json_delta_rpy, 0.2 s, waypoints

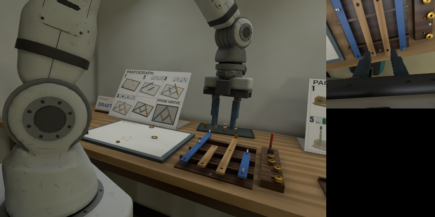R 436 -111 915, -1 0 -100, 21 -98 0, 38. Camera -25 -360 1038, 68 71 -18, 73 -68 5

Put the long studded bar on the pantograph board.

{"arm": {"position": {"x": 34.2, "y": 45.5, "z": -21.2}, "rotation": {"roll": 0.3, "pitch": -0.7, "yaw": 3.0}}}
